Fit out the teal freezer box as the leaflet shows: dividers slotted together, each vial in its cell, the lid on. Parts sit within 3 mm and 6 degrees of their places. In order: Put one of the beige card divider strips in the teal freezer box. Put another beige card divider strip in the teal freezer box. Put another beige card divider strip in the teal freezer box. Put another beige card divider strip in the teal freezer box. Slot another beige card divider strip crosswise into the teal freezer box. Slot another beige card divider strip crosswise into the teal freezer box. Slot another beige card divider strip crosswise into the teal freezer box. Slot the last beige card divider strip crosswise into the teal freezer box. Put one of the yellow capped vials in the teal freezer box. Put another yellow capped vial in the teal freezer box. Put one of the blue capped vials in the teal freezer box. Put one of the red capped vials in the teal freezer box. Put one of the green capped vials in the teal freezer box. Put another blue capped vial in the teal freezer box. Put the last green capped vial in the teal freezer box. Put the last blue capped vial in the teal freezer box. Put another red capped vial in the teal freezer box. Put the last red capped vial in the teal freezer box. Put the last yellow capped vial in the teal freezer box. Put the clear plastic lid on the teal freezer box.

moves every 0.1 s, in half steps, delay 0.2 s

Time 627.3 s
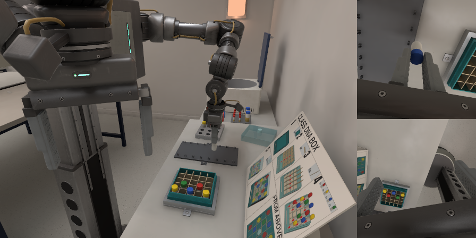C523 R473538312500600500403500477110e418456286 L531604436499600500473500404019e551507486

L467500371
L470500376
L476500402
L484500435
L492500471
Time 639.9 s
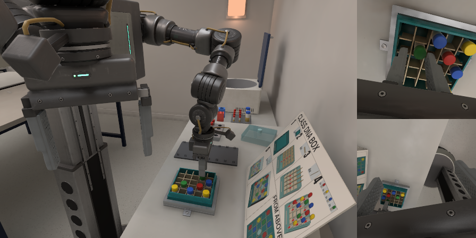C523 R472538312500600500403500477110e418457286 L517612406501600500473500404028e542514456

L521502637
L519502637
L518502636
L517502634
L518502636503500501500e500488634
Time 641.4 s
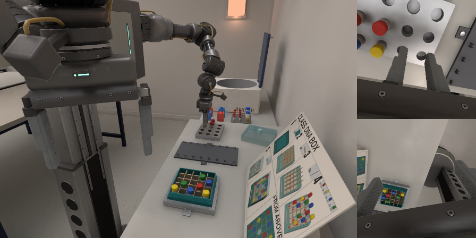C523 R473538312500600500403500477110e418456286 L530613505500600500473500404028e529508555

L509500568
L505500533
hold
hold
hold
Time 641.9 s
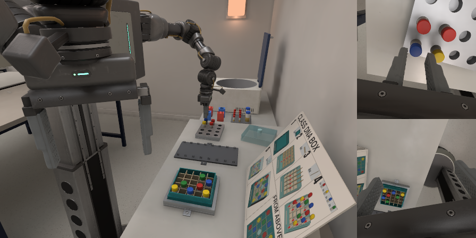C523 R472538313500600500403500477110e418456286 L533613527500600500473500404028e513505570

L500500500
L500506500
L500518500
L500526500
L500526500
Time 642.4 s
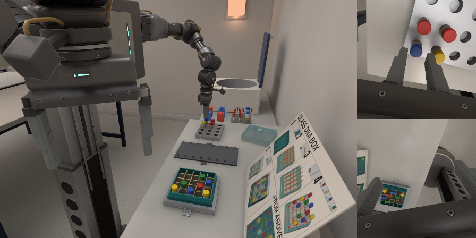C523 R473538312500600500403500477110e418456286 L533614527500600500473500404028e513505570

L500520500
L500510500e496512502
Le495504504
hold
L502498499500500500486
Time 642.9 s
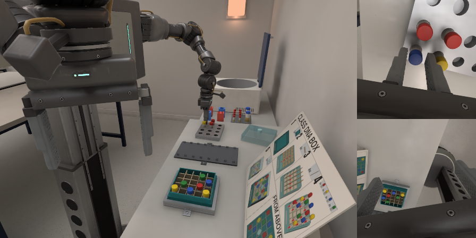C523 R473538312500600500403500477110e418456286 L533619527500600500473500404028e515508568

hold
hold
L500500500
hold
hold
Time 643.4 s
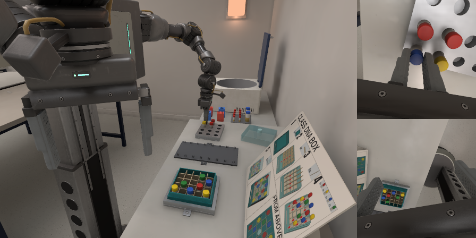C523 R473538312500600500403500477110e418456286 L533619527500600500473500404019e515508568

L498500501500500500494
hold
L500500500
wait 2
L500470500
L498438496
L495420483
L489426463
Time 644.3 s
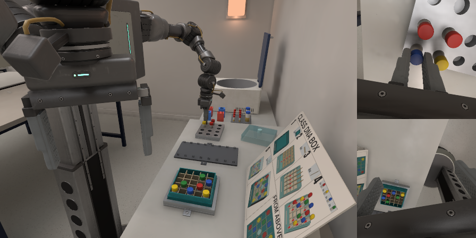C523 R473538312500600500403500477110e418456286 L534615527500600500473500404019e512505570

L481452423
L472482386
L469498363e610516395
L467502360e612518375
L467502360e605520358
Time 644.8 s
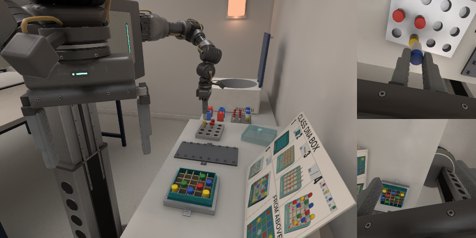C523 R472538313500600500403500477110e418456286 L530603513501600500473500404019e520504565

L463500361e593520339
L464500363e576520329
L465500365e558514324
L465500361e543504319
L466500362e525488316
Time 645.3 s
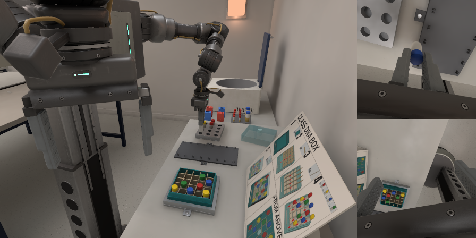C523 R473538312500600500403500477110e418456286 L521603477500600501473501404019e545509527

L466500362e505492326
L466500362e489498340
L464502363e478504355
L465500365e467506364
L466500367e458496370
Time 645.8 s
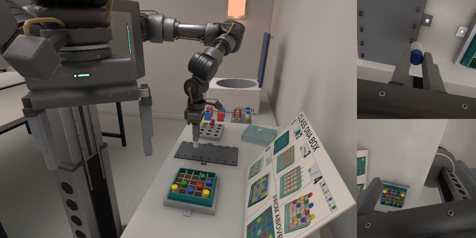C523 R473538312500600500403500477110e418456286 L513604442500600501473501404019e550509481

L468500372e452480375
L477498399497500499500e459478407
L482498432
L491498467
L499500492
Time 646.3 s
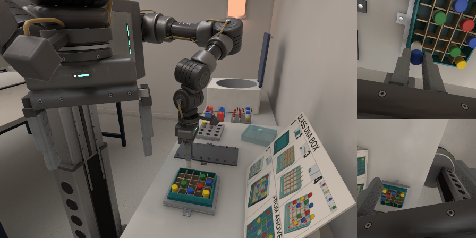C523 R473538312500600500403500477110e418456286 L505604409500600501473501404019e540506449

hold
hold
hold
L500514500
L502528499
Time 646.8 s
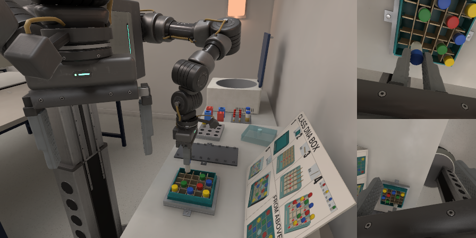C523 R473538312500600500403500477110e418456286 L504604405500600500473500404019e538506446

L503536501
L503534503
L501538502
L500540500
L498538501
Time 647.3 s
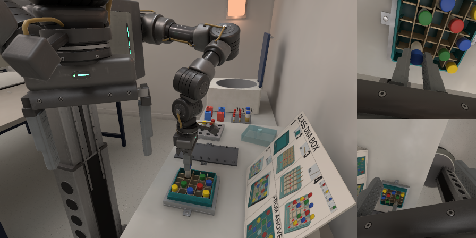C523 R473538312500600500403500477110e418456286 L504610405500600500473500404019e538511446

L500526500
L500514500
hold
hold
hold
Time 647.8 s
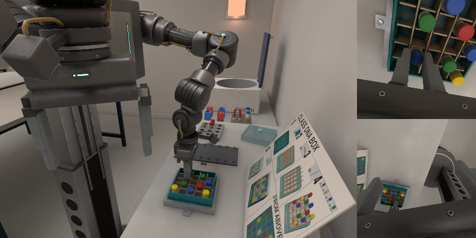C523 R472538312500600500403500477110e418456286 L504617405500600500473500404019e536517446

L500504500500500500510
L500504500500500500509
hold
hold
hold
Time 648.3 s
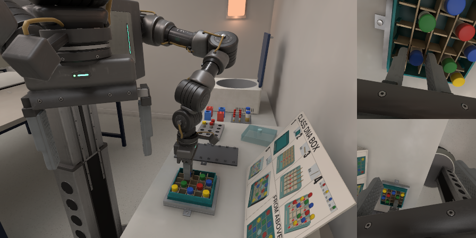C523 R473538312500600500403500477110e418456286 L504618405500600500473500404029e536517446

hold
L501478502
L503458507
L513462536
L523482571
L533498603e543490586
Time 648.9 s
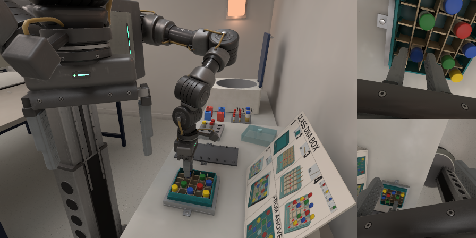C523 R473538312500600500403500477110e418456286 L504614405500600500473500404028e537514447

L540502626e546488609
L543502634
L543502634
L542502630
L542502630
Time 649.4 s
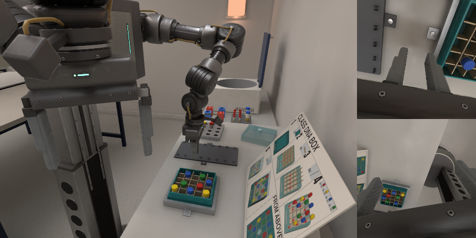C523 R473538312500600500403500477110e418456286 L513612431500600500473500404028e548511470

L542502632
L542502630e485496667
L543504634e468496667
L543504634e453492663
L543502634e437496659
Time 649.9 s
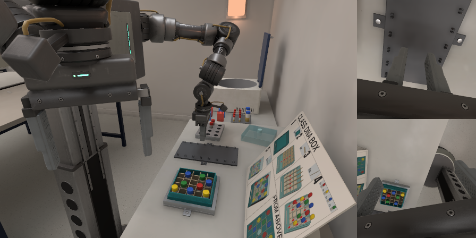C523 R473538312500600500403500477110e418456286 L524612465500600500473500404028e550510510

L542502632e425496647
L542502630
L539502625
L530502598
L521500565
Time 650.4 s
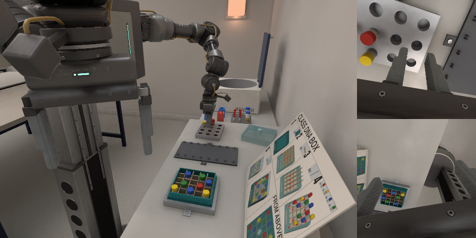C523 R473538312500600500403500477110e418456286 L536613502500600500473500404028e529507554

L513500531
hold
hold
hold
hold
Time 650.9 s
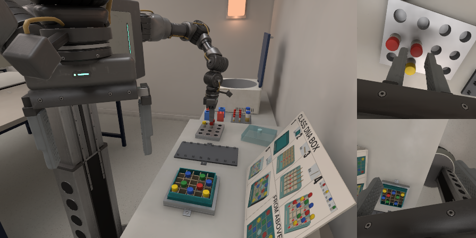C523 R473538312500600500403500477110e418456286 L539613514500600500473500404028e524506561

L498512501
L498524501
L500528500
L502524499
L500516500
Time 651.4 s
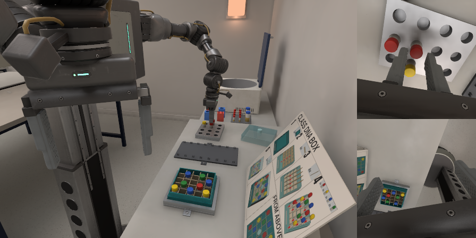C523 R472538312500600500403500477110e418456286 L539616515500600500473500404028e524507560

hold
L498500501
L498498501500500500486
hold
L500500500
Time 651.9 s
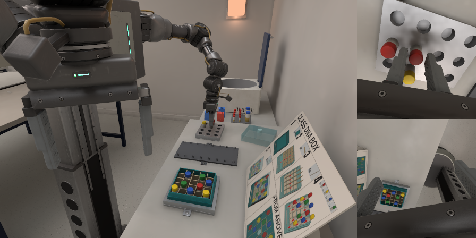C523 R473538312500600500403500477110e418456286 L539619514500600500473500404028e525509559

hold
hold
L500500500500500500494
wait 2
L500470500
L499438498
L498422486
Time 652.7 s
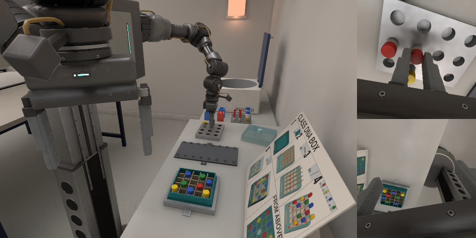C523 R473538312500600500403500477110e418456286 L539619514500600500473500404019e525509559

L493426464e514466487
L490452424e549478447
L486480384
L482498364
L481502361
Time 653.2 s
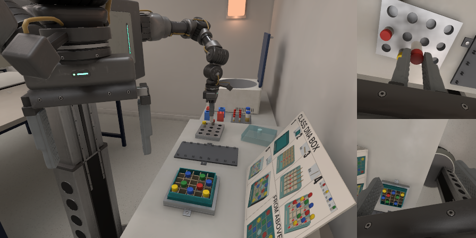C523 R472538313500600500403500477110e418456287 L538603504501600500473500404019e532502552

L479502363
L477502362e560506349
L479500363e545504344
L479500363
L481500361
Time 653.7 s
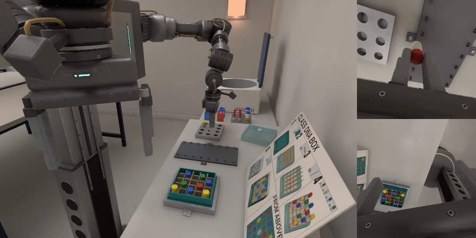C523 R473538312500600500403500477110e418456287 L533603472500600500473500404019e547505523

L479502361
L479500363
L479500363
L480500365e475502367
L481500371
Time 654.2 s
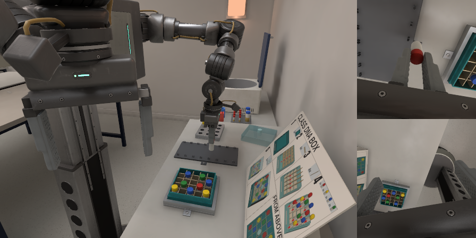C523 R473538312500600500403500477110e418456286 L528604436500600500473500404019e551508485

L485498398
L489500433
L496500469
L499500492
hold
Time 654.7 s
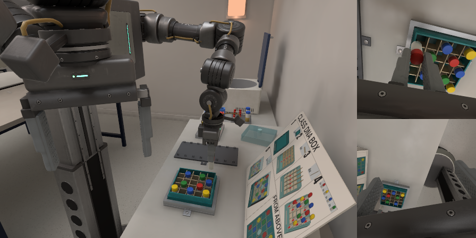C523 R472538312500600500403500477110e418456286 L524604407500600501473501404019e544508458

hold
hold
L500514500
L500528500
L500534500
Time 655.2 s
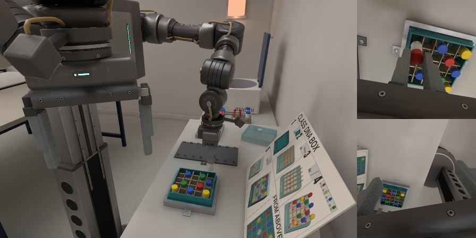C523 R473538312500600500403500477110e418456286 L524604406500600500473500404019e544509457

L503534501
L501538502
L500540500
L498536501
L500528500
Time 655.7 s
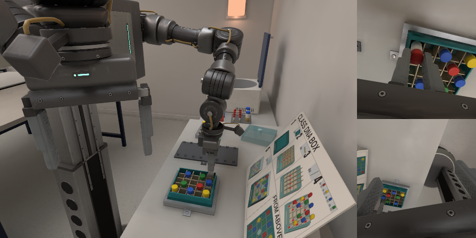C523 R473538312500600500403500477110e418456286 L524612406500600500473500404019e542515456

L500514500
hold
hold
L500504500
hold
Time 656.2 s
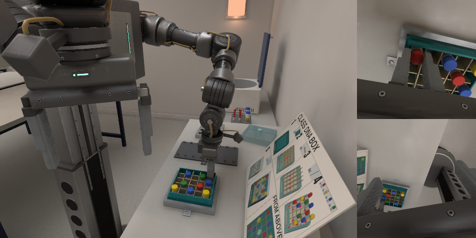C523 R472538312500600500403500477110e418456286 L524617406500600500473500404019e541519456

L500504500500500500510
L501504502500500500509
hold
hold
hold
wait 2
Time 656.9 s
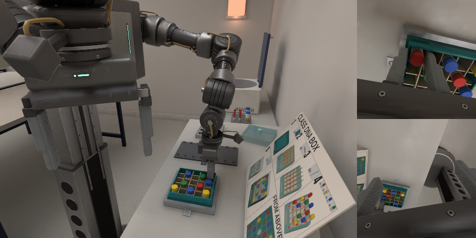C523 R473538312500600500403500477110e418456286 L524618406500600500473500404028e541519456

hold
hold
L500476500
L501458508
L506462541
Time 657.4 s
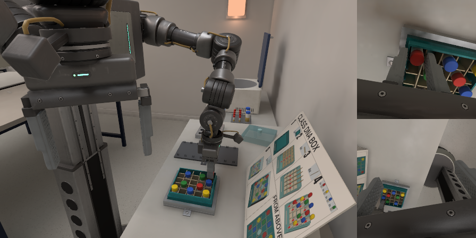C523 R473538312500600500403500477110e418456286 L524618406500600500473500404028e541519456

L512484580e531478567
L519496613e535484598
L523502633
L523504642
L522504645
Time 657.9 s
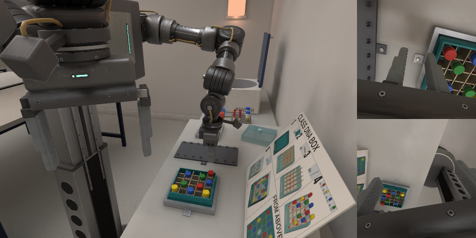C523 R472538312500600500403500477110e418456286 L527612423501600500473500404028e547513469

L522502640
L523502638
L522502640e482484644
L523502642e470482645
L523502642e456484644
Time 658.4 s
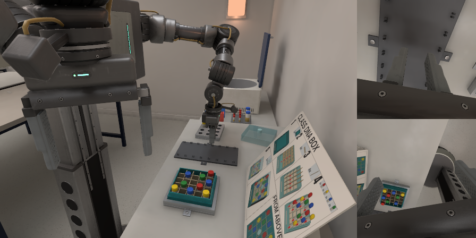C523 R473538312500600500403500477110e418456286 L533612463500600500473500404028e549511513

L522502640e444484641
L522502640e435482629
L523502642
L522504640
L521502632e417494598
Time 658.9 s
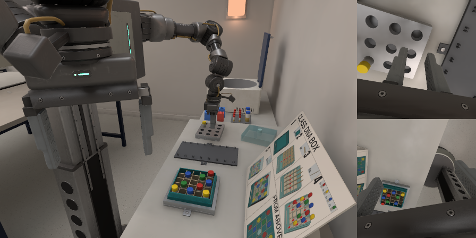C523 R473538312500600500403500477110e418456286 L539613496500600500473500404028e538507542

L516502606e434498569
L511500572e455500543
L506500534e480496519
L502500510e495498504
Le500500500
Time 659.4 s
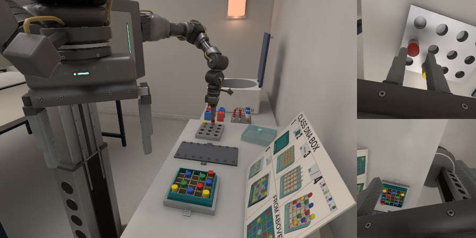C523 R472538313500600500403500477110e418456286 L543613524500600500473500404028e520505565

hold
hold
L500512500
L500524500
L500530500
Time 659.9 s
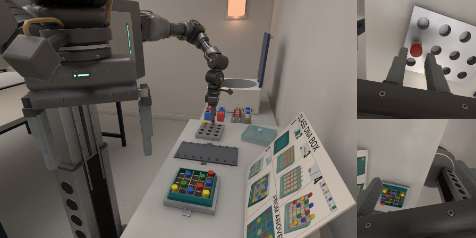C523 R473538312500600500403500477110e418456286 L543613524500600500473500404028e519505565

L502526499
hold
L498504501
L498500501
L498500501500500500486
